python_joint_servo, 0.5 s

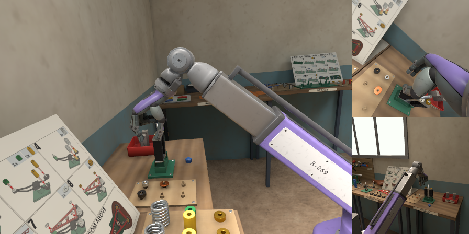R joints 28 130 151 7 -94 -9, 587 -246 968, 0 0 -100, 96 -29 0, 31, tips 15 25 122, 24 70 122, 6 71 123, -9 31 77, -18 32 67. Torso joints 263. Base. Camera 632 365 1181, -20 -94 -26, -97 23 -9
arm.servo_j([0.490, 2.269, 0.151, 0.114, -1.634, -0.151])
arm.gripper.move(0.031)
arm.move_thumb(0.015, 0.025, 0.122)
arm.move_index(0.024, 0.070, 0.122)
arm.move_middle(0.006, 0.071, 0.123)
arm.move_ring(-0.009, 0.031, 0.077)
arm.move_little(-0.018, 0.032, 0.067)
torso.move(0.263)
base.move(0.000, 0.000, 0.000)

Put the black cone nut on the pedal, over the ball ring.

arm.servo_j([0.318, 2.144, 0.105, 0.015, -1.498, -0.020])
arm.move_index(0.024, 0.069, 0.122)
arm.move_ring(-0.008, 0.031, 0.077)
arm.move_little(-0.018, 0.032, 0.071)
